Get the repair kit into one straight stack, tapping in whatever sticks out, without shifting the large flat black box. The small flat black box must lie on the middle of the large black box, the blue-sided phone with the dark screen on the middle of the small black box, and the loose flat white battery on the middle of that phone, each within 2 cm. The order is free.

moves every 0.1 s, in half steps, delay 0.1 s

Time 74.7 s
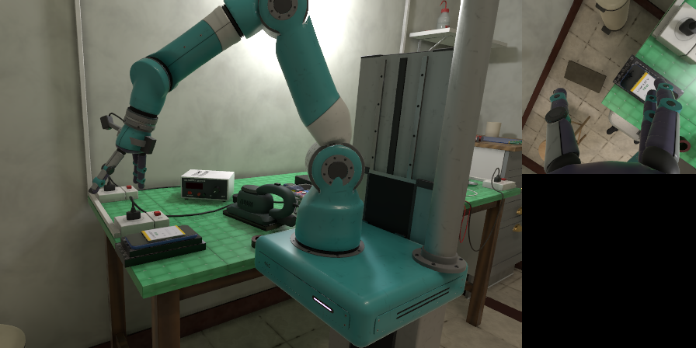C513 R429544426465594502534510594106t500435622i510563623m490560626e507460421

Rt500501500i500499500
Rt500501500m500502498
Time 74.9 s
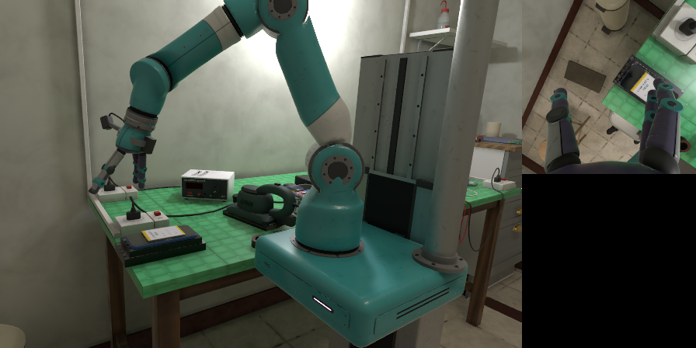C513 R429544426465594502534510594106t500436622i510563623m490561625e507460421

hold
hold
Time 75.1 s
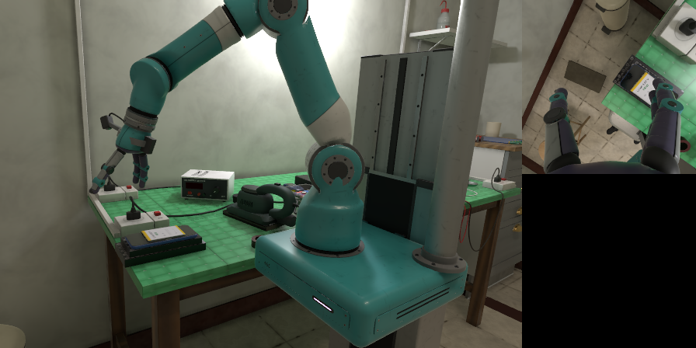C513 R429544426465594502534510594106t500436622i510562623m490562623e507460421

hold
hold
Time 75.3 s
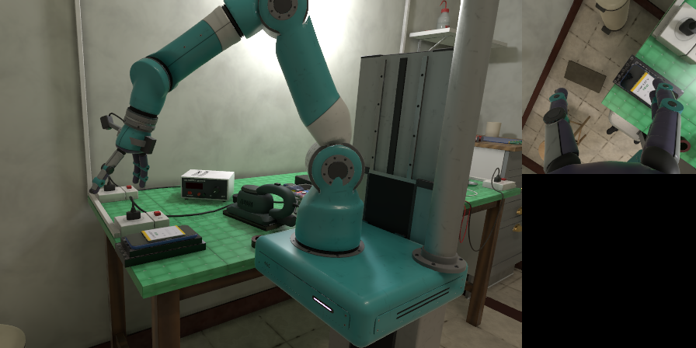C513 R429544426465594502534510594106t500436622i510562623m490562623e507460421

done
